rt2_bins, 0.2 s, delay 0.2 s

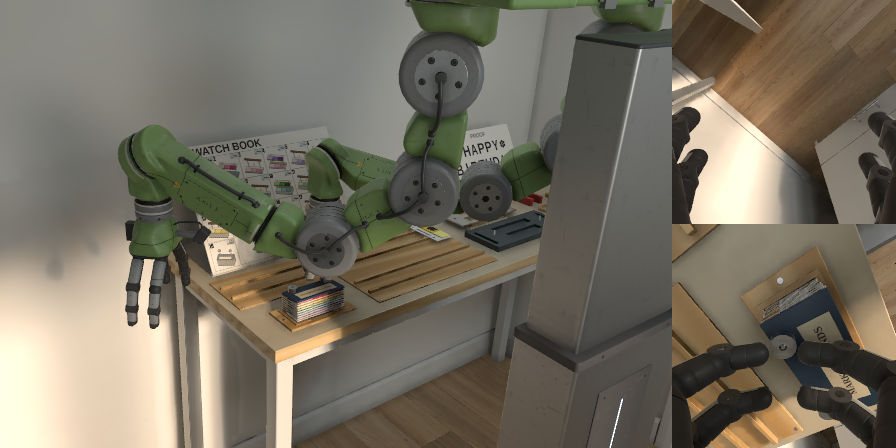R 442 150 61, 3 6 -100, -88 47 0, 18, tips 18 -17 131, 18 17 130, -18 17 130, -18 -17 130. L 382 509 143, 0 0 -100, -72 69 0, 126, tips 18 72 147, 18 -72 147, -18 -71 147, -18 71 147. Base. Camera -591 863 711, 74 -55 -39, -58 -82 4

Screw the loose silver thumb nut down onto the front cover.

0 122 127 128 128 128 207 218 128 128 128 128 128 128 128 128 128 128 128 128 128 128 128 128 128 128 0 128 128 128 128 128 128 128 128 128 128 128 128 128 128 128
